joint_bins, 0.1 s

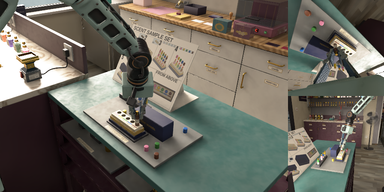R joints 26 36 19 105 15 33 -81, 559 -14 107, 20 30 -93, -84 54 -1, 15. Torso joints 421. Camera 90 -673 645, 52 69 -50, 80 -60 1

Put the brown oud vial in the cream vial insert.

128 129 128 128 128 127 128 13 128
